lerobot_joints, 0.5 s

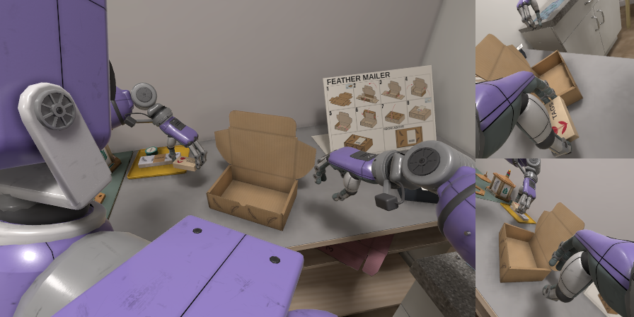R joints 104 81 -72 113 118 -40 -38, 498 -227 174, 19 28 -94, 54 77 34, 35, tips 15 22 124, 24 72 125, 7 72 125, -10 40 66. L joints 114 58 -81 95 114 -68 -52, 518 188 128, 0 0 -100, -12 99 0, 72, tips 14 0 124, 24 -87 125, 6 -88 126, -10 -43 57. Torso joints 332. Base. Camera 45 -249 558, 72 40 -57, 43 -90 -7
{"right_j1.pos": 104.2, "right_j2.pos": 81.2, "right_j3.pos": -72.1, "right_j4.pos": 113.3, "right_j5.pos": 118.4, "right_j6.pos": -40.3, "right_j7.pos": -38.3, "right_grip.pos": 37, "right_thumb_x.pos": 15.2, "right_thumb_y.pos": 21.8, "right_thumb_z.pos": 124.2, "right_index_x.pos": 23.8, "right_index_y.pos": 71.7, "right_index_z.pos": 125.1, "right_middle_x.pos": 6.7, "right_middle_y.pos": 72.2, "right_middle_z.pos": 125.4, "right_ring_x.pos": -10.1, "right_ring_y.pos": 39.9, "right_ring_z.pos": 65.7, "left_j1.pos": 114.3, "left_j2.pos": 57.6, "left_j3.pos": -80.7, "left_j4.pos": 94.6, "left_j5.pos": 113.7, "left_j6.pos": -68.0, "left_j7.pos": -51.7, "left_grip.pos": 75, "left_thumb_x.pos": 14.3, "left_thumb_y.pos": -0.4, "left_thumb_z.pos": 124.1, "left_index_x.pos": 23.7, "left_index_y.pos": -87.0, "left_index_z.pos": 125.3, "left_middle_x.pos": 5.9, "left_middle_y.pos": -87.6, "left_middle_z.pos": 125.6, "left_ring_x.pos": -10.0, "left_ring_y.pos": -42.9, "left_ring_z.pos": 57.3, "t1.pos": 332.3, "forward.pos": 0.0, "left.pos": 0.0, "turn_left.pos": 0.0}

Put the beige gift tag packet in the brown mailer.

{"right_j1.pos": 104.2, "right_j2.pos": 81.2, "right_j3.pos": -72.1, "right_j4.pos": 113.3, "right_j5.pos": 118.5, "right_j6.pos": -40.3, "right_j7.pos": -38.3, "right_grip.pos": 37, "right_thumb_x.pos": 15.3, "right_thumb_y.pos": 21.7, "right_thumb_z.pos": 124.3, "right_index_x.pos": 23.8, "right_index_y.pos": 72.0, "right_index_z.pos": 125.1, "right_middle_x.pos": 6.6, "right_middle_y.pos": 72.4, "right_middle_z.pos": 124.8, "right_ring_x.pos": -10.1, "right_ring_y.pos": 39.9, "right_ring_z.pos": 65.8, "left_j1.pos": 116.6, "left_j2.pos": 42.3, "left_j3.pos": -84.5, "left_j4.pos": 94.5, "left_j5.pos": 107.1, "left_j6.pos": -60.8, "left_j7.pos": -37.5, "left_grip.pos": 59, "left_thumb_x.pos": 15.3, "left_thumb_y.pos": -7.4, "left_thumb_z.pos": 125.1, "left_index_x.pos": 23.8, "left_index_y.pos": -82.5, "left_index_z.pos": 125.4, "left_middle_x.pos": 5.9, "left_middle_y.pos": -83.9, "left_middle_z.pos": 125.3, "left_ring_x.pos": -10.0, "left_ring_y.pos": -42.8, "left_ring_z.pos": 57.3, "t1.pos": 332.1, "forward.pos": 0.0, "left.pos": 0.0, "turn_left.pos": 0.0}
